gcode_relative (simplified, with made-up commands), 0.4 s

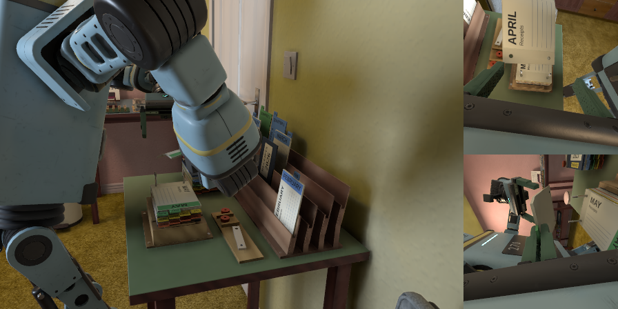R 211 -325 226, 29 95 -10, 13 -14 -98, 3. L 256 -144 225, -38 -64 -67, -86 51 0, 110. Base. Camera -246 -952 470, 64 70 -31, 74 -67 2

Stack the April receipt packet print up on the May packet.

T1 G91 G1 X-36.7 Y-1.4 Z-50.2 A10.3 B4.9 C-6.6 S0.3
